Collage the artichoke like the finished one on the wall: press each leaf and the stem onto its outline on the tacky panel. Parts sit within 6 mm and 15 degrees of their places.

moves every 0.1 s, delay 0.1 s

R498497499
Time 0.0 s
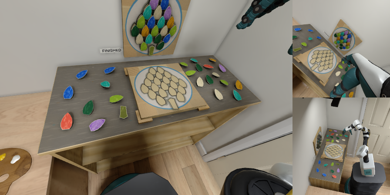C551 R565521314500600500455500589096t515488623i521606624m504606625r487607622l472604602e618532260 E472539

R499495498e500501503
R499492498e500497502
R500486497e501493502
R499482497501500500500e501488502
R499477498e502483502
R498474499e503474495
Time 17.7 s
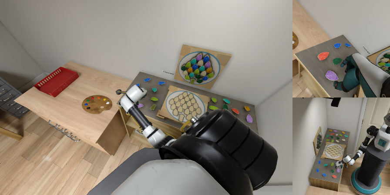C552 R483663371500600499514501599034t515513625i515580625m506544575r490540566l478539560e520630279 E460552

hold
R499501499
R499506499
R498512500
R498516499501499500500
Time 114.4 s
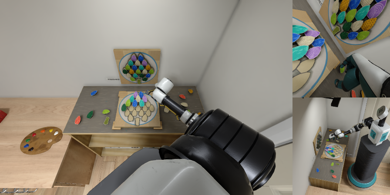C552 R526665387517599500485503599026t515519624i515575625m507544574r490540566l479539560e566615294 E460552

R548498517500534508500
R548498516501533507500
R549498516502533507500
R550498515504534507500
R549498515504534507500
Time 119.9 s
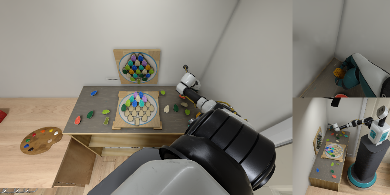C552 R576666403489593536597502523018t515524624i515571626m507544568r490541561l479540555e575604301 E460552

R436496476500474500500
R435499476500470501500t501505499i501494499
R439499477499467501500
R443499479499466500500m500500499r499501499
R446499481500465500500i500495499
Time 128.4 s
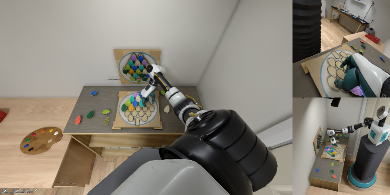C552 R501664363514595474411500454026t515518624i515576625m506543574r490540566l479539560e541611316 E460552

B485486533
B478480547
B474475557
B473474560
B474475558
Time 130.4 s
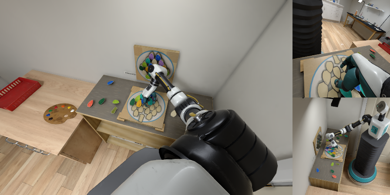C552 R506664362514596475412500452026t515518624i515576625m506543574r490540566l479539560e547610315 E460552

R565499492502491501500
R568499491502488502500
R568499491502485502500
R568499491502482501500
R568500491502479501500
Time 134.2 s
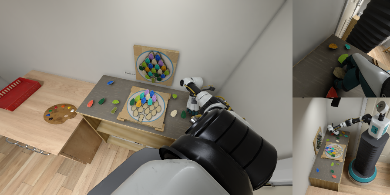C552 R582682355518598495474500404026t515518624i515575625m506543574r490540566l479539560e567602311 E460552

Rt500504500i500495500
Rt500504500i500495500
Rt500504500
Rt500504499i500497499l500500499
Rt500505499i500496499m500500497r500500497l500500498
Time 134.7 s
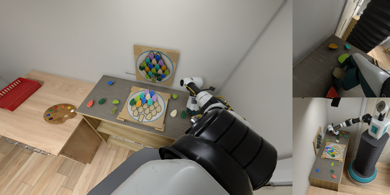C552 R582682355518598495473500404020t515521625i515570626m506543574r490540566l479539560e567602311 E460552

R499493498t500506499i500495499l500500497
R499484498m501500497r500500497
R495471499500502500500m500500497r500500497l501501498
R486462500500506500500t500504499r500501498l500501498
R471461501500512500500
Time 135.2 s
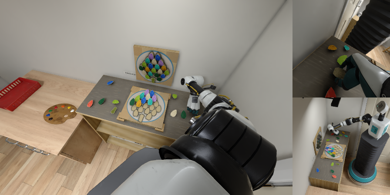C552 R581675355518598495472500404018t515523624i515569625m506543569r490540562l479540556e575597309 E460552

R452469503500519500500r500501499l500500499
R438481504500524501500
R430490506500528501500
R429496507500529501500
R429499507500530500500t500504500i500496499
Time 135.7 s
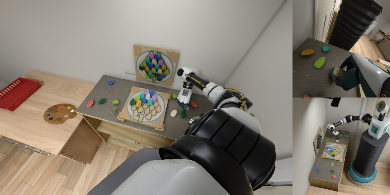C552 R556665357516598489441501419017t515524624i515569625m506543568r490541561l478540555e575594311 E460552

R428499506500530501500m500501499r500501499
R429499506500529501500
R430498506500529501500i501496499
R429498507500529500500
R430498506500529500500
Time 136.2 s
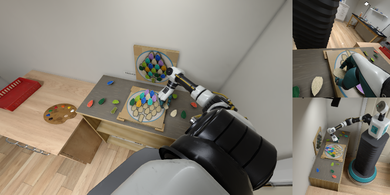C552 R522665360508598482410500457017t515524624i515568625m506544567r490542560l478540555e566604310 E460552

R429499506501529500500
R429500505501529500500
R429500506501529500500
R435503505501527500500
R443506505501524501500
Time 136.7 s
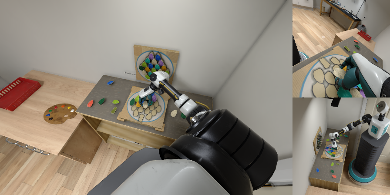C552 R488665364500598480400501503016t515524624i516567625m506544567r490542560l478540555e548617304 E460552

R458507503501518500500
R476507501501510500500
R490504500501504500500
hold
hold
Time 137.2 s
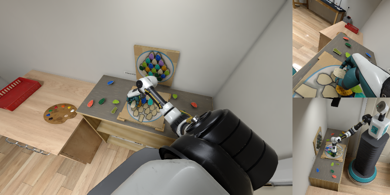C552 R473669365495598481403500524016t515525624i516567625m506544567r490542560l478540555e538622301 E460552

R500499498500500500500
R500499498
R500500498i500498500
R501507499
R501514499
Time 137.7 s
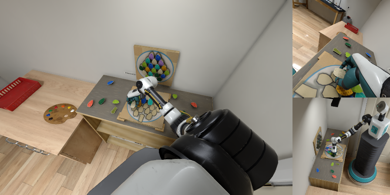C552 R474670365495598481403500524016t515525624i516568625m506544567r490542560l478540555e538622301 E460552

R501517499
R500514499
R500508499
hold
hold
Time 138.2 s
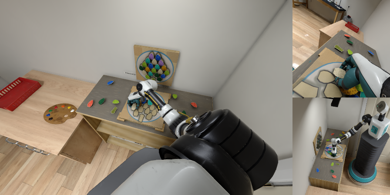C552 R474676365495598481403500524016t515525624i516568625m506544567r490542560l478540555e536622300 E460552

hold
hold
hold
R500499499
R501499499
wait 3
Rt501502500
Rt500501500i500499500
Rt500499500i500501500
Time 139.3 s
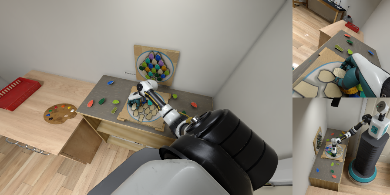C552 R474676365495598481403500524016t515525624i516568625m506544567r490542560l478540555e536622300 E460552

R499498499t500497500i500503500
Rt500494500i500505500
Rt500494500i500506500m500500502r500500502l500500502
Rt500496500m500499505r500498503l501499503
Rr500498504
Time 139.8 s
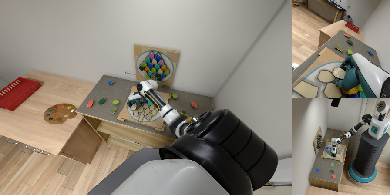C552 R474676365495598481403500524026t515519624i515575625m506544570r490541562l478540556e536622300 E460552

Rm500500504r500499503l501499502
R500497499r500500502l500500502
R500495499m500500502r500500502
R500491499
R501486499
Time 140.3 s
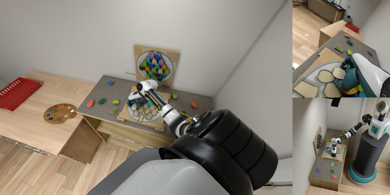C552 R474675365495598481403500524026t515518624i516575625m506543574r490540566l479539559e537622300 E460552

R507479502502500500500
R516475505503498499500
R531478510506496499500
R544485514509495498500
R554492517511494498500
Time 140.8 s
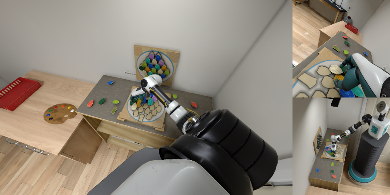C552 R485666369497599489402500520026t515518624i516576625m506543574r490540566l479539559e550618303 E460552

R557495519512493499500
R558498519512493499500
R557499519512493499500
R558499519512493499500
R558498520512493500500
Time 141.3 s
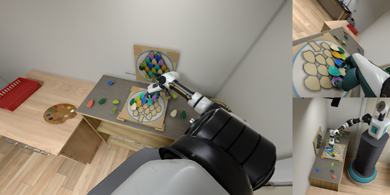C552 R513665379499600509400499509026t515518624i516576625m506543574r490540566l479539559e573602306 E460552

R558498520513494500500
R558499520513494500500
R558503519512493500500
R557506519512493500500
R551513517511494501500
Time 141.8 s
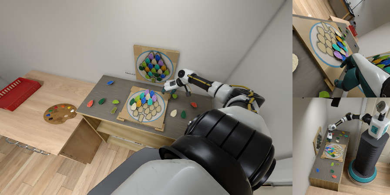C552 R541667390497596529400498497026t515518624i516576625m506543574r490540566l479539559e583586310 E460552

R542518514509495501500
R525519507505497501500
R512515503503498500500
R502507500
hold
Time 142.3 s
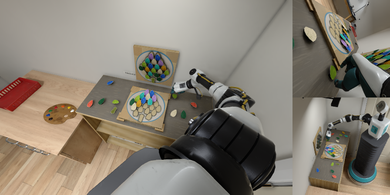C552 R553674394494593537400496492026t515518624i516576625m506543574r490540566l479539559e578591311 E460552

hold
hold
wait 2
R498498498
hold
hold
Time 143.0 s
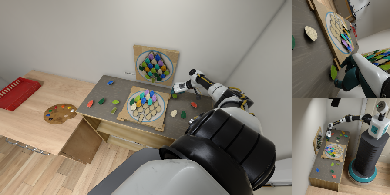C552 R553674394494593537400497492026t515518624i516576625m506543574r490540566l479539559e578591311 E460552

hold
R506498500496505499500t500498500i500502500
R513499500493509498500
R517502501491511497500
R516505501492509497500
R511508500495506498500
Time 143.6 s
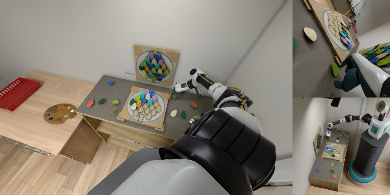C552 R559676395500596529400499503029t515516624i515577625m506543574r490540566l479539559e575592313 E460552

R503509498
R500506498
R498502498500500500500
hold
hold
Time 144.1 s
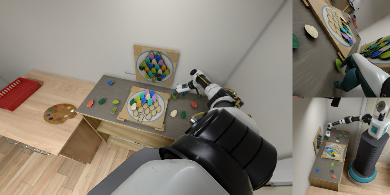C552 R561679395502597526400500507029t515516624i515577625m506543574r490540566l479539559e572594314 E460552

Ri500500501
R501498497
R503498496
R506499495
R506499495
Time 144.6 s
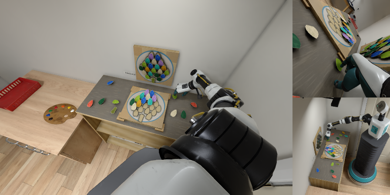C552 R561679394502597526400500507029t515516624i515578626m506543574r490540566l479539559e573594314 E460552

R507499495
R507498495i500499499
R506498495
hold
Ri500499500
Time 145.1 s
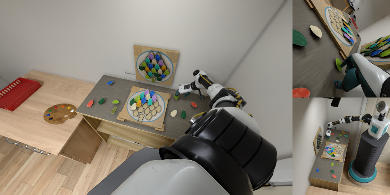C552 R565679393502597526400500507029t515516624i515578625m506543574r490540566l479539559e574593313 E460552

hold
hold
R499494498
R498491498
R494487498502497500500
R489486499504494501500
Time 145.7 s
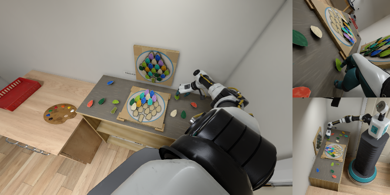C552 R565678393502597526400500506029t515516624i515577625m506543574r490540566l479539559e577591312 E460552

R484487499506491502500
R481490499507490502500
R482495498507491502500
R486499498505493501500
R492499499503496501500
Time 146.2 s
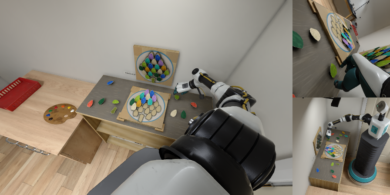C552 R557674393495593535400498492029t515516624i515577625m506543574r490540566l479539559e579590311 E460552

hold
R499498499
hold
hold
R501500496
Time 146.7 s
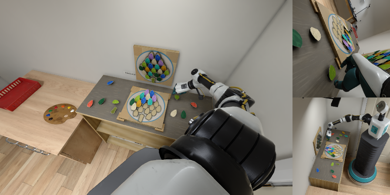C552 R556674393493593537401497490029t515516624i515577625m506543574r490540566l479539559e578590311 E460552

R503504495500501499500
R503509495
R501512497
R499513498
R498512499
